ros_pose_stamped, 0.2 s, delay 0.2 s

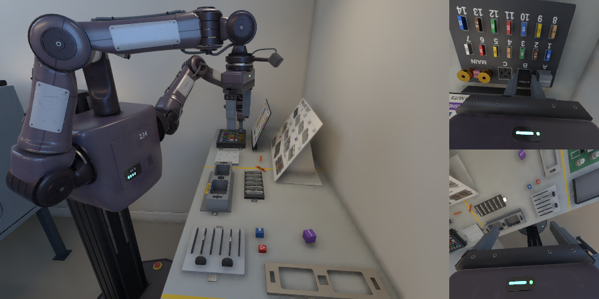R 436 81 355, 0 0 -100, 0 -100 0, 110. L 222 751 58, 0 1 -100, -29 96 1, 26. Base. Camera 620 -467 536, -35 83 -43, 93 38 -2
right_pose: {position: {x: 0.4358, y: 0.0811, z: 0.3550}, orientation: {x: 1.000, y: 0.000, z: -0.001, w: 0.002}}
right_gripper: {position: 0.1100}
left_pose: {position: {x: 0.2219, y: 0.7508, z: 0.0584}, orientation: {x: -0.148, y: 0.989, z: 0.003, w: 0.003}}
left_gripper: {position: 0.0257}
base: {forward: 0.0000, left: 0.0000, turn_left: 0.000}

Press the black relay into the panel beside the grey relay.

right_pose: {position: {x: 0.4359, y: 0.0804, z: 0.3552}, orientation: {x: 1.000, y: 0.000, z: -0.002, w: 0.001}}
left_pose: {position: {x: 0.2236, y: 0.7516, z: 0.0534}, orientation: {x: -0.148, y: 0.989, z: 0.001, w: 0.001}}
left_gripper: {position: 0.0000}
base: {forward: -0.0001, left: 0.0001, turn_left: 0.001}
